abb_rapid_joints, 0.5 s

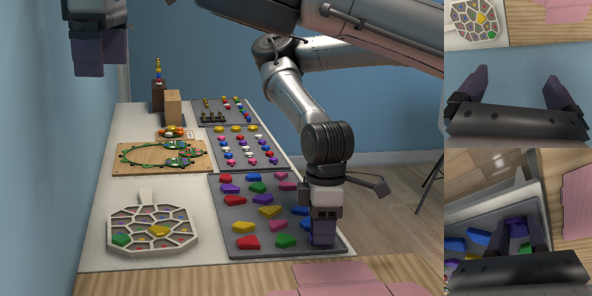R joints 81 25 -115 133 -116 75 -72, 285 -71 873, 0 0 -100, -10 99 0, 33. L joints 111 21 -97 69 108 -97 48, 614 120 1211, 0 0 -100, 0 100 0, 94. Torso joints 430. Base. Camera 333 907 1345, 13 -94 -31, -99 -14 0
T_ROB_R: MoveAbsJ [81.5,24.9,-115.4,133.5,-116.0,75.3,-72.0], vmax, fine, tool0;
T_ROB_R: g_MoveTo 32.6;
T_ROB_L: MoveAbsJ [111.1,21.1,-97.5,69.5,108.3,-97.1,48.2], vmax, fine, tool0;
T_ROB_L: g_MoveTo 94.0;
Set_torso [430.2];
Set_base [0.0,0.0,0.0];

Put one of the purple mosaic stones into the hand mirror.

T_ROB_R: MoveAbsJ [83.5,25.0,-115.0,134.2,-113.9,75.1,-71.7], vmax, fine, tool0;
T_ROB_R: g_MoveTo 24.1;
T_ROB_L: MoveAbsJ [111.0,21.1,-97.5,69.5,108.3,-97.0,48.2], vmax, fine, tool0;
Set_torso [431.3];
Set_base [0.0,-0.2,0.0];
